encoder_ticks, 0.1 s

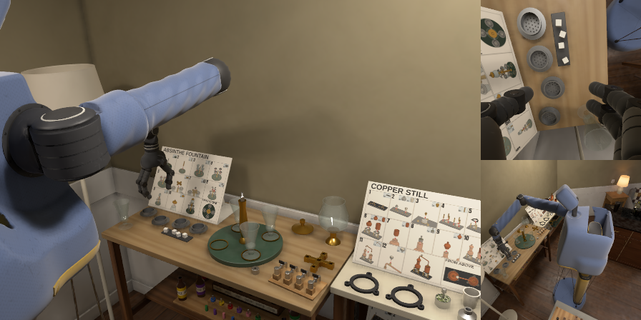R joints 96 10 -112 87 -70 7 12, 787 68 189, -1 -1 -100, -91 42 0, 83, tips 0 -54 176, 15 52 178, -15 52 178. Torso joints 904. Base. Camera -539 -864 891, 87 36 -35, 36 -93 -6
3140,2165,775,3040,1252,2126,2183,83,0,-54,176,15,52,178,-15,52,178,904,0,0,2048

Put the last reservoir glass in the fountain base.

3136,2108,784,3012,1249,2132,2214,84,0,-54,176,15,53,178,-15,53,178,902,0,0,2048
